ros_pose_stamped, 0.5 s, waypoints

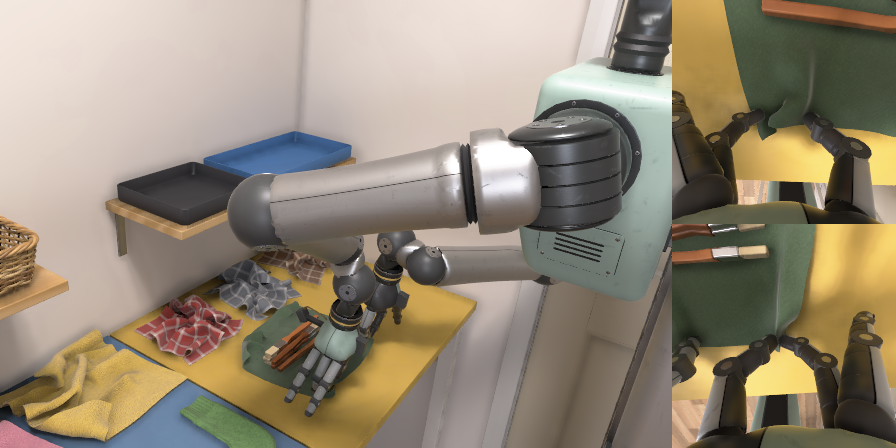R 424 -83 840, 14 0 -99, -1 -100 0, 0, tips 0 -16 145, 23 84 143, 0 1 145, -23 87 141. L 423 79 818, 14 0 -99, 0 -100 0, 45, tips 0 32 145, 23 -103 129, 0 -30 146, -23 -102 130. Base. Camera -24 854 1549, 47 -79 -41, -84 -54 8
right_pose: {position: {x: 0.4243, y: -0.0827, z: 0.8398}, orientation: {x: 0.998, y: -0.004, z: 0.070, w: 0.001}}
right_gripper: {position: 0.0000}
right_thumb: {thumb_x: 0.0000, thumb_y: -0.0158, thumb_z: 0.1455}
right_index: {index_x: 0.0230, index_y: 0.0839, index_z: 0.1432}
right_middle: {middle_x: 0.0000, middle_y: 0.0011, middle_z: 0.1455}
right_ring: {ring_x: -0.0230, ring_y: 0.0871, ring_z: 0.1412}
left_pose: {position: {x: 0.4228, y: 0.0792, z: 0.8179}, orientation: {x: 0.997, y: 0.002, z: 0.071, w: 0.001}}
left_gripper: {position: 0.0446}
left_thumb: {thumb_x: 0.0000, thumb_y: 0.0320, thumb_z: 0.1447}
left_index: {index_x: 0.0230, index_y: -0.1028, index_z: 0.1289}
left_middle: {middle_x: 0.0000, middle_y: -0.0303, middle_z: 0.1463}
left_ring: {ring_x: -0.0230, ring_y: -0.1023, ring_z: 0.1295}
base: {forward: 0.0000, left: 0.0000, turn_left: 0.000}

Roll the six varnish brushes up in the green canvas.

right_pose: {position: {x: 0.4247, y: -0.0827, z: 0.8395}, orientation: {x: 0.998, y: -0.004, z: 0.069, w: 0.001}}
right_thumb: {thumb_x: 0.0000, thumb_y: -0.0037, thumb_z: 0.1404}
right_index: {index_x: 0.0230, index_y: 0.0887, index_z: 0.1403}
right_middle: {middle_x: 0.0000, middle_y: -0.0113, middle_z: 0.1392}
right_ring: {ring_x: -0.0230, ring_y: 0.0870, ring_z: 0.1413}
left_pose: {position: {x: 0.4231, y: 0.0789, z: 0.8141}, orientation: {x: 0.997, y: 0.002, z: 0.071, w: 0.002}}
left_gripper: {position: 0.0351}
left_thumb: {thumb_x: 0.0000, thumb_y: 0.0252, thumb_z: 0.1446}
left_index: {index_x: 0.0230, index_y: -0.1028, index_z: 0.1286}
left_middle: {middle_x: 0.0000, middle_y: -0.0288, middle_z: 0.1461}
left_ring: {ring_x: -0.0230, ring_y: -0.1028, ring_z: 0.1293}
base: {forward: 0.0001, left: 0.0001, turn_left: 0.000}
